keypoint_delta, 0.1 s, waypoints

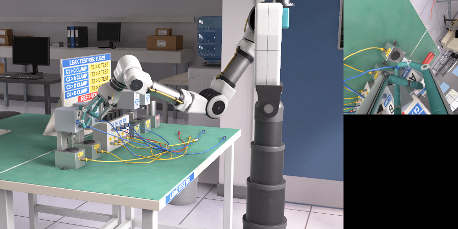R -329 394 1905, -62 75 23, -70 -66 26, 38, tips 0 53 154, 7 -8 197, -10 -8 197. Base. Camera 562, 0 18 98, 100 0 0

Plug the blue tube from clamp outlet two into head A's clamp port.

R495502504500501497494494499t500500500i478504493m523504493 B500500500
